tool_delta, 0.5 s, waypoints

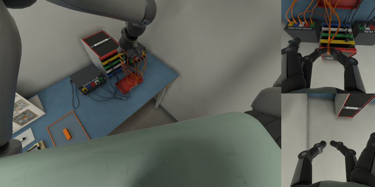R 35 140 653, -63 60 49, -60 1 -80, 9, tips 0 -14 145, 23 103 129, 0 13 147, -23 101 131. L -98 400 508, -34 83 44, -78 1 -63, 3, tips 0 12 144, 23 -78 145, 0 -8 146, -23 -84 143. Base. Camera 659, 0 88 48, 100 0 0

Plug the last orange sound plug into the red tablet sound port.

R499500498500499500501t500500500i500500500m500500500r500503497 L505502550500500499497t500488494i500500500m500521489r500496497 B500500500
